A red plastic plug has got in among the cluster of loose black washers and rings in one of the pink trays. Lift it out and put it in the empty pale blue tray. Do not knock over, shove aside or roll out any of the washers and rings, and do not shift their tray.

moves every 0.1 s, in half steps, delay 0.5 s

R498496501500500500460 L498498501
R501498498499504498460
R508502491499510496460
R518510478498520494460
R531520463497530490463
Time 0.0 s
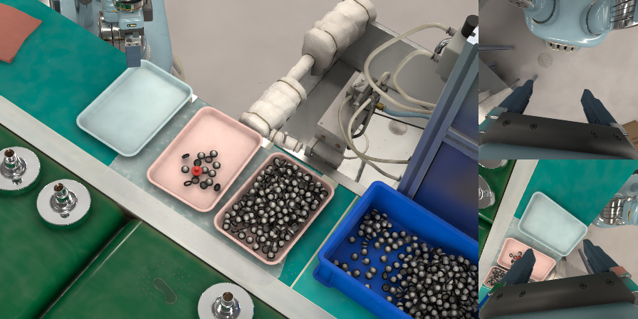C557 R468827530500600500481500598094e453807598 L505833657500600500481500598094e449809702

R543530449495536489500
R550536439494536487500
R555540433494536487500
R557544432494538487500
R555544433495538489500
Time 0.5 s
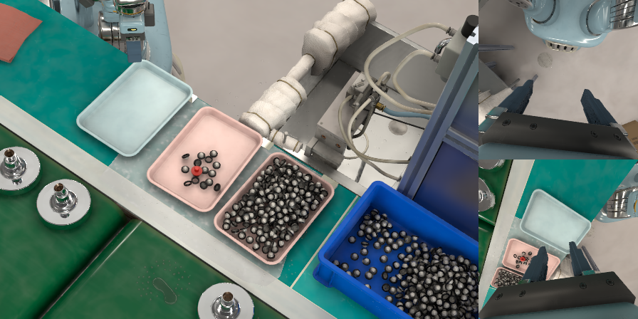C557 R471830526504600499493502600029e455807596 L505833657500600500481500598094e449809702

R555544433495536489500
R555544433494536487500
R555546433494536487500
R555544433494538487500
R555544433494538487500
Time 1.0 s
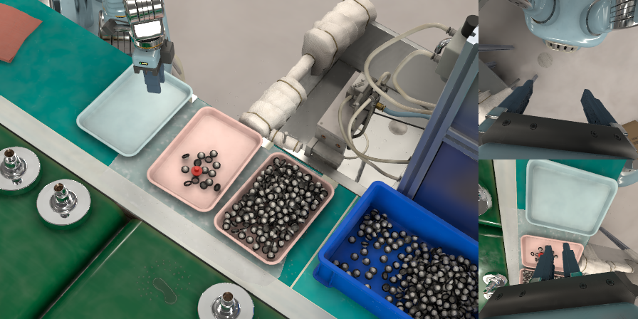C557 R485840509511599492525505597020e458808587 L505833657500600500481500598094e449809702

R550540439494536487500
R544534445494536487500
R538528453494536487500
R530520462494534487500
R521512473495528489500
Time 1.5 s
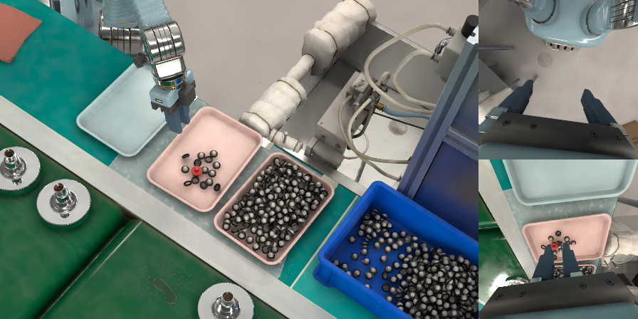C557 R499852492517597484555504583020e460811575 L505833657500600500481500598094e449809702

R511506482496520493500
R505500490497512497500
hold
R500496500
hold
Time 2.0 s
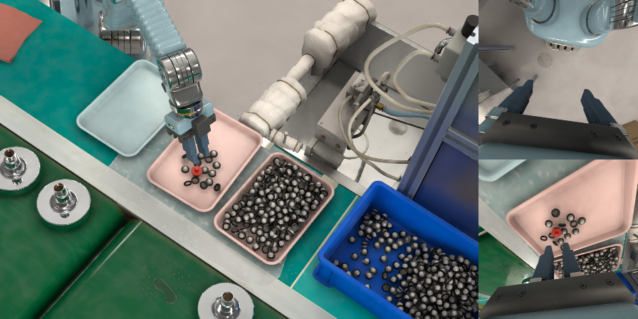C557 R508860481521595475577500564020e461814568 L505833657500600500481500598094e449809702

hold
hold
hold
R497494503
R495492504
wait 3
R498508501
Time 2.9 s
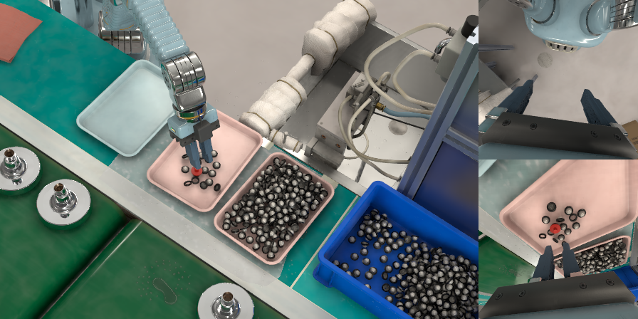C557 R509860480521594472580500560020e461814568 L505833657500600500481500598094e449809702

R496520501
R497532503
R497536503
R497534503
R496526501
R499516502
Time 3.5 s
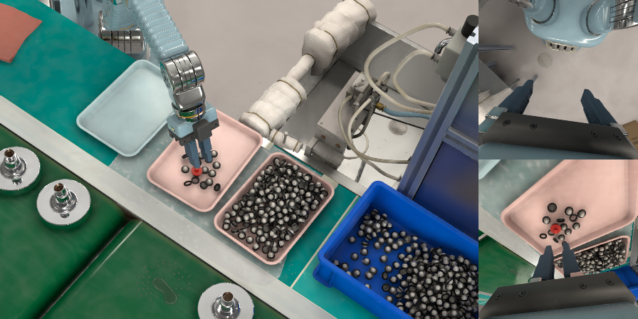C557 R508861480521594472580500560020e461814568 L505833657500600500481500598094e449809702

R499510502
hold
R498498501
hold
R498496501500500500488
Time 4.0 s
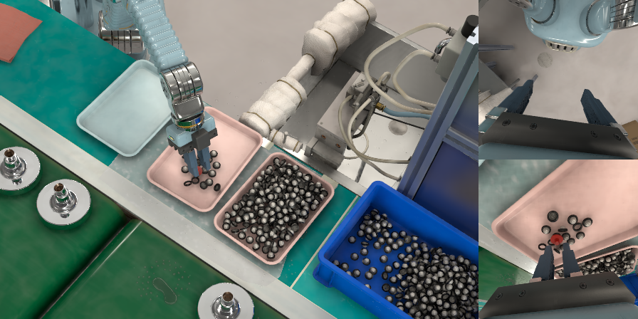C557 R508870480520594472580500560020e461814569 L505833657500600500481500598094e449809702

hold
hold
R498496501500500500497
R498492501
R499484502
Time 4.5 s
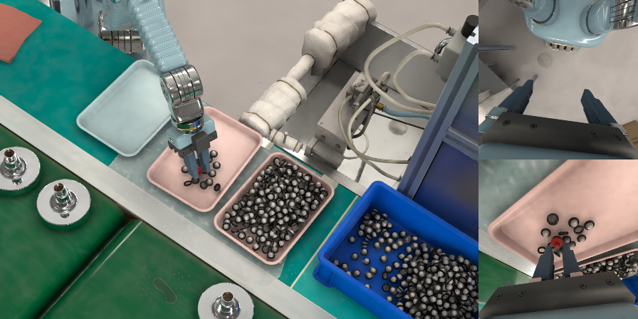C557 R508871480520594472580500560019e461814569 L505833657500600500481500598094e449809702

R497470503
R495452506
R492448509
R488456514
R487472512
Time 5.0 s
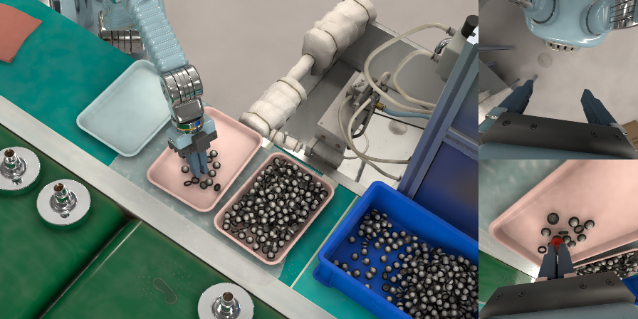C557 R508870480520594473580500560009e461814569 L505833657500600500481500598094e449809702

R492484507
hold
hold
hold
R489496512
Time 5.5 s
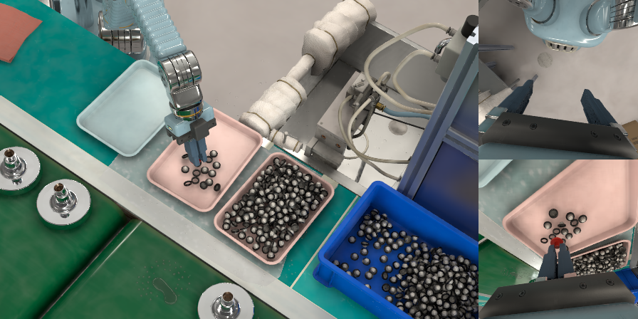C557 R506861483520594473580500560008e461813571 L505833657500600500481500598094e449809702

R478494525500502500500
R460492546499504498500
R444492563499506498500
R431494575500508500500
R429496582502510501500
R427500583502510501500
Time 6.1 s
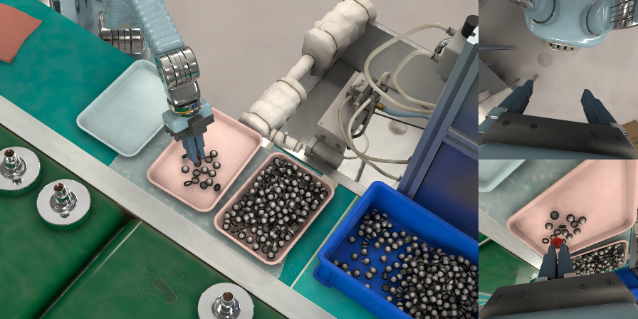C557 R504860485520594472580500560008e460812574 L505833657500600500481500598094e449809702

R427502583502510499500e488496598
R428508580500508500500
R432516577501508502500
R443526566502506501500
R456534549
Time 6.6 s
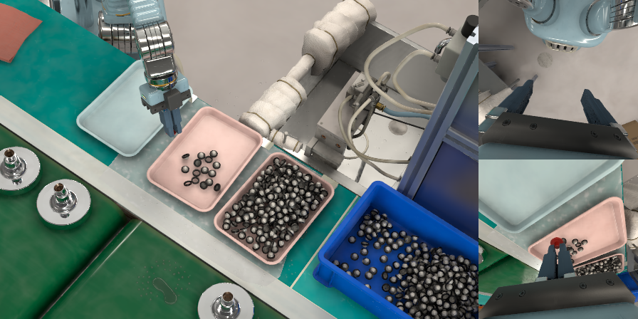C557 R489860502519594471584500554008e455807596 L505833657500600500481500598094e449809702

R474538531500502500500
R486538515
R494528506
R497518503
hold
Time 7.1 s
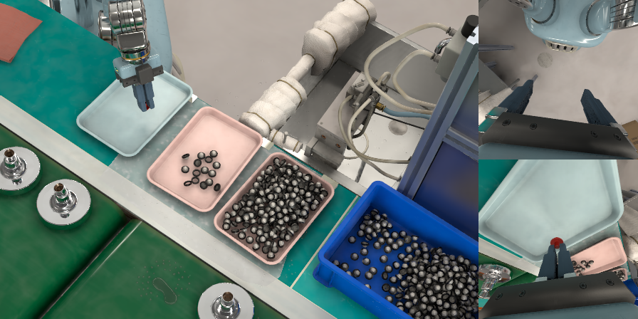C557 R474865519517594470587500549008e452809616 L505833657500600500481500598094e449809702

R498500501
hold
hold
hold
hold
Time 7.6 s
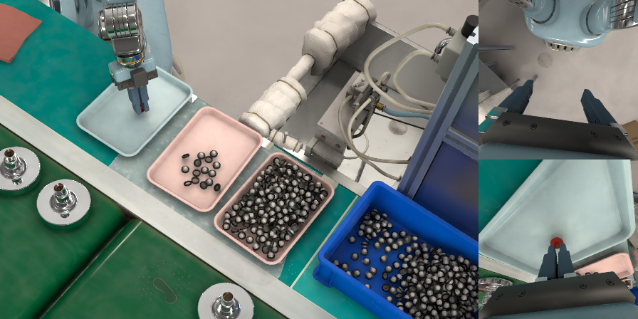C557 R473872521517594470587500549009e451809618 L505833657500600500481500598094e449809702

R500498500
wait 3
R498498501502500499516
hold
R498498501500500500500
hold
R498492501500500500536
R498484501
R497468503e509502508
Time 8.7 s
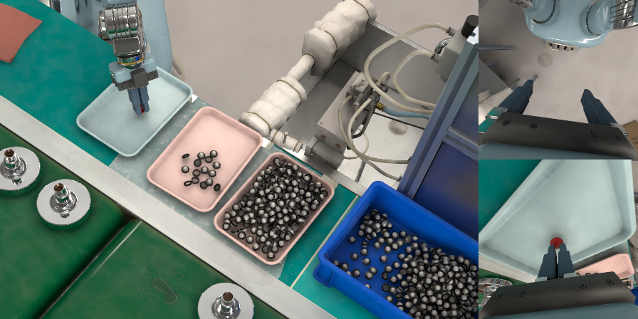C557 R473872521517594470587500549022e451809617 L505833657500600500481500598094e449809702

R494448508
R490432516
R486426523
R486436523
R489452518
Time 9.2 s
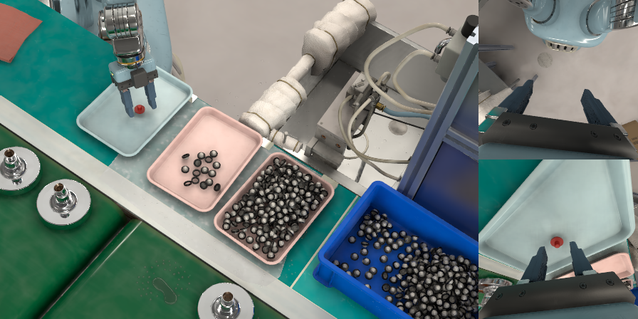C557 R473871521517594470587500549059e451809617 L505833657500600500481500598094e449809702

R493472511
R495488506
hold
hold
hold
